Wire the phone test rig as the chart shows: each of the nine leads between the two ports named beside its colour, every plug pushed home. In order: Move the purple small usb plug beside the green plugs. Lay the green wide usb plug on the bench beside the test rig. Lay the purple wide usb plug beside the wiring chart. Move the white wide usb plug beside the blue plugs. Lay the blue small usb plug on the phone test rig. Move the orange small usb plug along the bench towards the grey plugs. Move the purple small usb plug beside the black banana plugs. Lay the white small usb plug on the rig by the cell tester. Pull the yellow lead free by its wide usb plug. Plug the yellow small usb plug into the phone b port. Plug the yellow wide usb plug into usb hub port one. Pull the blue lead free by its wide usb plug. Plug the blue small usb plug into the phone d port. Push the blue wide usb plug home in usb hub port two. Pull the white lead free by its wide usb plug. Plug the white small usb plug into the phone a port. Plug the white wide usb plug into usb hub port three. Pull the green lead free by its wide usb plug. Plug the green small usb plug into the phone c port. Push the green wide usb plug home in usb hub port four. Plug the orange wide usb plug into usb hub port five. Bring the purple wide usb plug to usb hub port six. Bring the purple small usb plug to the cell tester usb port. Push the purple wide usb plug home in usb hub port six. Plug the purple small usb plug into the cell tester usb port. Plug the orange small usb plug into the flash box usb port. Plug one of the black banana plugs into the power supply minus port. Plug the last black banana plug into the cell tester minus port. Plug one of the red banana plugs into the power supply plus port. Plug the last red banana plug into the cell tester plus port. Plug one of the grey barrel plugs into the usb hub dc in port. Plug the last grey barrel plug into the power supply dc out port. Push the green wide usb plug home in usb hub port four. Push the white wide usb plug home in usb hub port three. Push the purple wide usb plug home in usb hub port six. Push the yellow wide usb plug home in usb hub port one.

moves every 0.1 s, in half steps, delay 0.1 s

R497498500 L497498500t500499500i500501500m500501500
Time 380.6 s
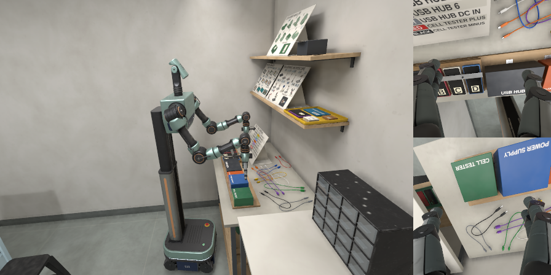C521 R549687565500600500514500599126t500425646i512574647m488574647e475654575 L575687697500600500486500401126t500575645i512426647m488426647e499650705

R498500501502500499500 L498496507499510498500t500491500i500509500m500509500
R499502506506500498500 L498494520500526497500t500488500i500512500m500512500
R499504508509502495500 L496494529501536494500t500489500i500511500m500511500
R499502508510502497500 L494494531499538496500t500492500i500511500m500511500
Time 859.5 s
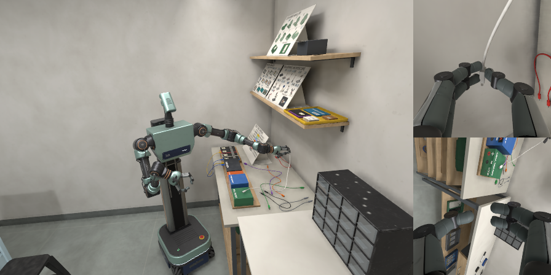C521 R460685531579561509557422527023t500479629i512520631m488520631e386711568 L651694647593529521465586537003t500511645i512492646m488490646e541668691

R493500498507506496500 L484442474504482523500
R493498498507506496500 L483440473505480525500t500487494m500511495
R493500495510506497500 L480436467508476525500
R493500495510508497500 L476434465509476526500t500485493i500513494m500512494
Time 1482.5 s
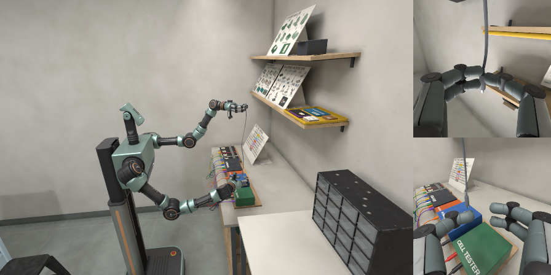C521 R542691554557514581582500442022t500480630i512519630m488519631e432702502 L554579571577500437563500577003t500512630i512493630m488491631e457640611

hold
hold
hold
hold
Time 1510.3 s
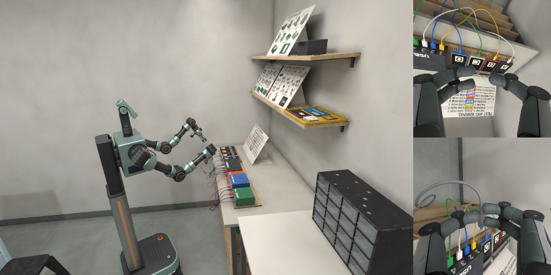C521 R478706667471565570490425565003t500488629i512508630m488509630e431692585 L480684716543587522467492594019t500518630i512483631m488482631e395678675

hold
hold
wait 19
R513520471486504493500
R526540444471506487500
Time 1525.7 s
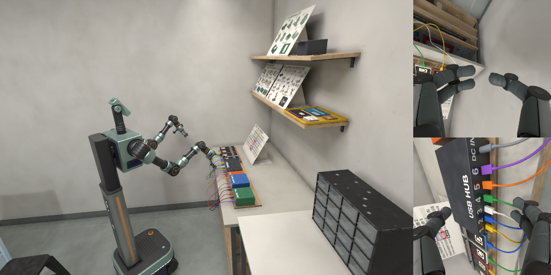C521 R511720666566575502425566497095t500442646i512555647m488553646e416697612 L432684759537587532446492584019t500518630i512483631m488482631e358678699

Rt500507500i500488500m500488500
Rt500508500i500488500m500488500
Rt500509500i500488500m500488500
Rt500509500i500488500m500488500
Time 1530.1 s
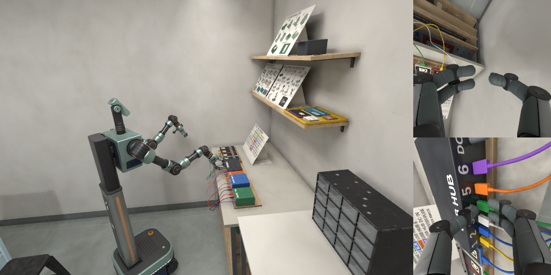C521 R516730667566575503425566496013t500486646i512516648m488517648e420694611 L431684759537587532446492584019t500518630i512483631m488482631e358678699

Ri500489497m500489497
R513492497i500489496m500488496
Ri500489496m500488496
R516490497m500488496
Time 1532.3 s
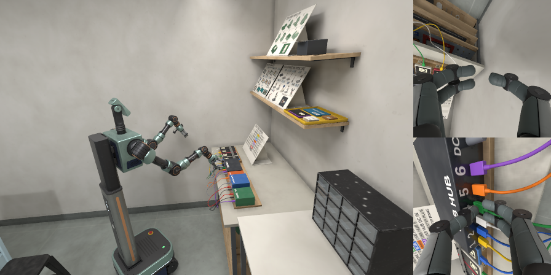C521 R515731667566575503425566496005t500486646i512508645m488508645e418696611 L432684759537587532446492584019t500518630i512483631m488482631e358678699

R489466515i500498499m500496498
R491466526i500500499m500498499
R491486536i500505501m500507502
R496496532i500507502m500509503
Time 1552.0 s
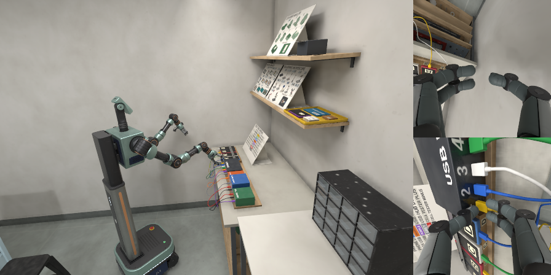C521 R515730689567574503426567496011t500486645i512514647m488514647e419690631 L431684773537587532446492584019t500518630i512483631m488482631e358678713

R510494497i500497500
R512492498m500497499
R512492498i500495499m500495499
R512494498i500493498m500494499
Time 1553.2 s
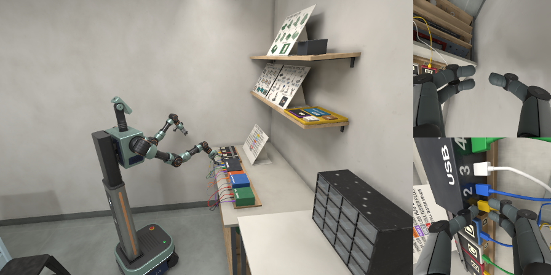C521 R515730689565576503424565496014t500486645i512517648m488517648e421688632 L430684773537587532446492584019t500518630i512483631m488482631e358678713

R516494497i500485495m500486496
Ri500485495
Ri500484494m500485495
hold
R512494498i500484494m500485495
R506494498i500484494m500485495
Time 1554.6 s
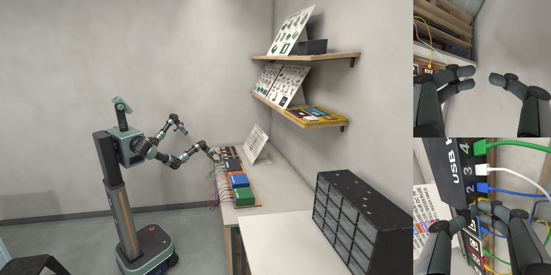C521 R512725689567574503426567497000t500486645i512503643m488504643e417692631 L431684773537587532447492584019t500518630i512483631m488482631e358678713

R489466499
R496486498
hold
Rm500501500
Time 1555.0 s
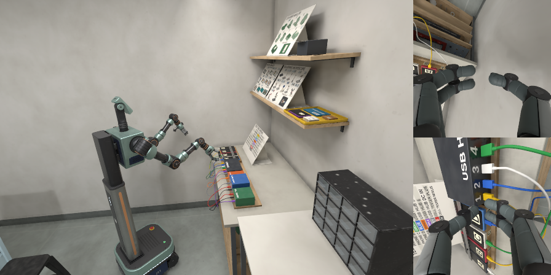C521 R510719689567574503426567496009t500486645i512512646m488512647e415692632 L431684773537587532446492584019t500518630i512483631m488482631e358678713

R496492495t500496500i500505500m500505500
R484470484t500487500i500513500m500513500
R474448472t500481500i500520500m500520500
R468436464m500516500
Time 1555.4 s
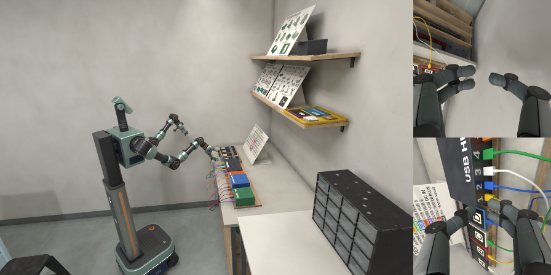C521 R508715687567574503426567496025t500478645i512520646m488520647e415693632 L431684773537587532446492584019t500518630i512483631m488482631e358678713

R468436462
R467438457
R465442451
R461444444
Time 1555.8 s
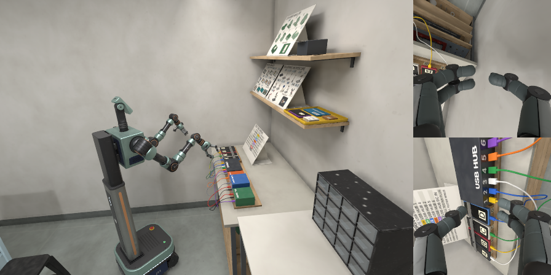C521 R502702679567574504426567497049t500466645i512533646m488533647e411697630 L431684773537587531446492584019t500518630i512483631m488482631e358678713

R457446439
R456448435
R460454440
R475470461
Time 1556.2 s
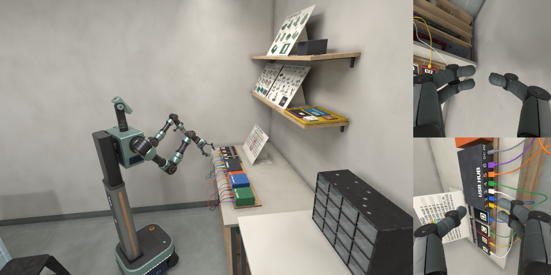C521 R493692666567574504426567497050t500466645i512533646m488533647e408701626 L431684773537587532446492584019t500518630i512483631m488482631e358678713

R491488486
hold
hold
hold
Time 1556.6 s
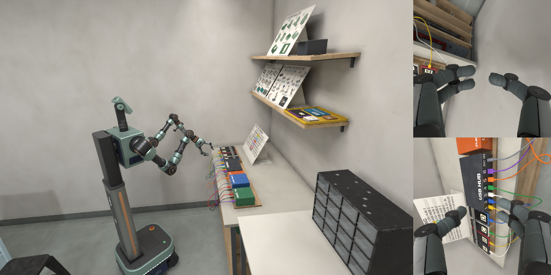C521 R491689663567574503426567496050t500466645i512533646m488533647e408701625 L431684773537587532446492584019t500518630i512483631m488482631e358678713

hold
hold
hold
hold
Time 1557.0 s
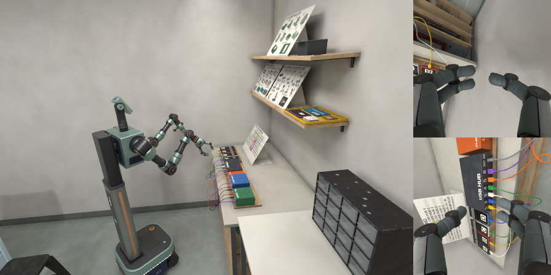C521 R491689663567574503426567497050t500466645i512533646m488533647e408701625 L431684773537587532446492584019t500518630i512483631m488482631e358678713

hold
hold
hold
hold
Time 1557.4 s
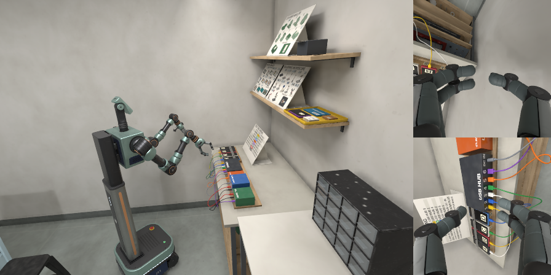C521 R491689663567574503426567497050t500466645i512533646m488533647e408701625 L431684773537587532446492584019t500518630i512483631m488482631e358678713

done
